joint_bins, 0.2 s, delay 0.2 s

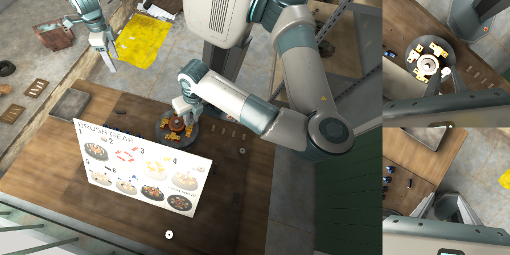R joints 101 59 -101 135 -87 85 -55, 435 -272 153, 0 0 -100, -76 -65 0, 72. L joints 86 40 -90 131 -94 91 156, 448 156 112, 0 1 -100, -91 42 0, 31. Torso joints 724. Base. Camera 729 333 746, -37 -23 -90, -58 81 3

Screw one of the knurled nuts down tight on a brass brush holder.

128 128 128 128 128 128 128 143 128 129 127 128 129 126 64 0 128 128 128 128
